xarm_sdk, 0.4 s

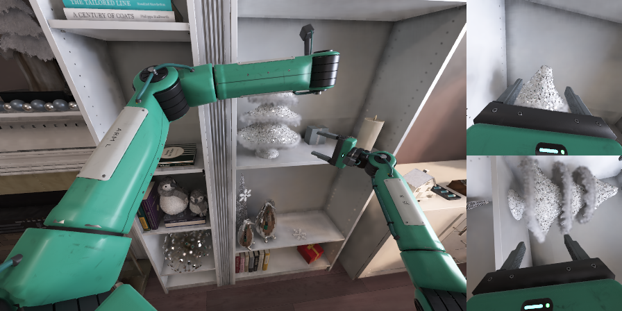R 841 30 1183, 38 93 1, 0 -1 100, 82. L 783 190 1446, 82 58 -5, 58 -82 0, 90. Camera 136 44 1472, 76 42 -49, 48 -88 0
right.set_servo_cartesian([840.6, 29.7, 1183.4, 89.6, 0.1, 157.7])
right.set_gripper_position(634)
left.set_servo_cartesian([783.2, 189.9, 1445.6, 174.7, -87.0, 40.5])
left.set_gripper_position(694)

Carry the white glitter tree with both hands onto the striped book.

right.set_servo_cartesian([848.0, 46.7, 1179.6, 89.8, 0.2, 157.7])
left.set_servo_cartesian([799.0, 200.1, 1441.9, 177.0, -86.6, 38.9])
